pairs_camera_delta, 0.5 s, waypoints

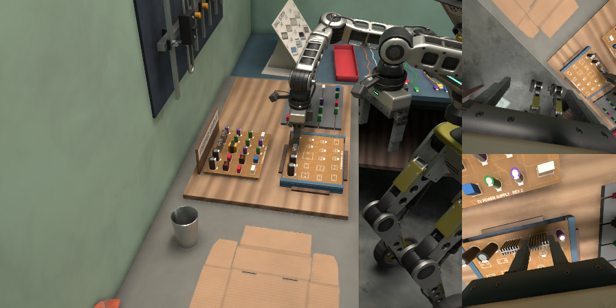R 216 -55 1441, 4 80 61, 22 -60 77, 36. L 335 -51 1008, 3 80 60, -32 -56 76, 110. Base. Camera 905, -3 -80 -60

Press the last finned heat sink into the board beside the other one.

R: position x=+1 y=+21 z=+15 rotation rx=+0.0 ry=-0.1 rz=+0.1 grip=-36 | L: position x=+0 y=+0 z=+0 | base forward=+0 left=+0 turn_left=+0.0
